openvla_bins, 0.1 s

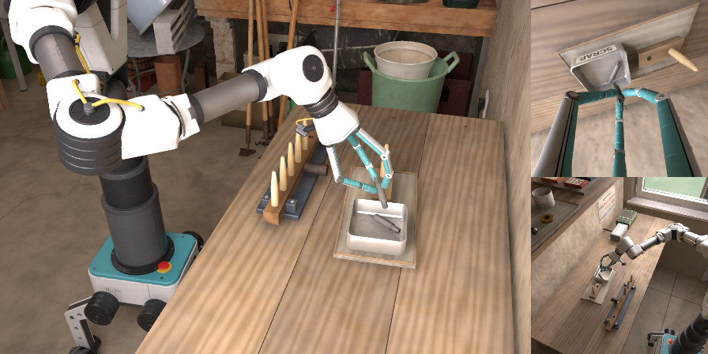R 224 15 1042, 57 69 45, 72 -68 14, 10, tips 0 -11 198, 9 6 199, -10 6 199. Base. Camera 735, -4 -82 -57

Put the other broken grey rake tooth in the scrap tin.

130 138 130 128 128 128 24 128 128 128 128 128 128 128 128 128 128 128 128
